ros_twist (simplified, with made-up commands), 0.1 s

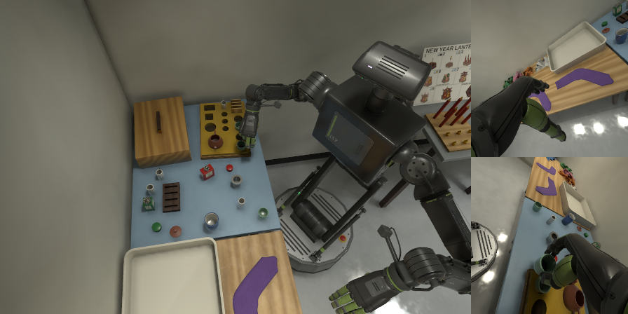R 229 -342 129, 1 -1 -100, 77 64 0, 37, tips 15 19 124, 24 71 125, 7 71 125, -10 41 57, -22 41 51. L 434 338 344, -1 1 -100, -96 29 1, 96, tips 15 12 123, 21 -106 124, 4 -106 125, -13 -107 122, -28 -104 102. Base. Camera 773 257 1236, -33 -43 -84, -80 60 0

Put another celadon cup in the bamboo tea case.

right_twist: {linear: {x: -0.030, y: -0.163, z: 0.003}, angular: {x: 0.02, y: -0.01, z: -1.20}}
right_gripper: {position: 0.023}
right_thumb: {thumb_x: 0.000, thumb_y: 0.000, thumb_z: 0.000}
right_index: {index_x: 0.000, index_y: 0.000, index_z: 0.000}
right_middle: {middle_x: 0.000, middle_y: 0.000, middle_z: 0.000}
right_ring: {ring_x: 0.000, ring_y: 0.000, ring_z: 0.000}
right_little: {little_x: 0.000, little_y: 0.000, little_z: 0.000}
left_twist: {linear: {x: 0.000, y: 0.000, z: 0.000}, angular: {x: 0.00, y: 0.00, z: 0.00}}
left_gripper: {position: 0.096}
left_thumb: {thumb_x: 0.000, thumb_y: 0.000, thumb_z: 0.000}
left_index: {index_x: 0.000, index_y: 0.000, index_z: 0.000}
left_middle: {middle_x: 0.000, middle_y: 0.000, middle_z: 0.000}
left_ring: {ring_x: 0.000, ring_y: 0.000, ring_z: 0.000}
left_little: {little_x: 0.000, little_y: 0.000, little_z: 0.000}
cmd_vel: {linear: {x: 0.000, y: 0.000}, angular: {z: 0.00}}
